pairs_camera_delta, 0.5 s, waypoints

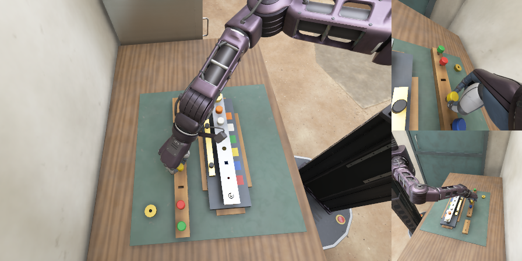R -46 99 566, 3 46 89, -66 68 -33, 8, tips 12 24 104, 13 53 105, 5 37 58, -8 34 52, -17 33 47. Base. Camera 599, -3 -46 -89

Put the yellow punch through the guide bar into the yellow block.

position x=+20 y=-27 z=-36 grip=-8 thumb thumb_x=+1 thumb_y=+12 thumb_z=-3 index index_x=+2 index_y=-12 index_z=-4 middle middle_x=+0 middle_y=+0 middle_z=-4 ring ring_x=-1 ring_y=+0 ring_z=-3 little little_x=+0 little_y=+0 little_z=-2 | base forward=+0 left=+0 turn_left=+0.1
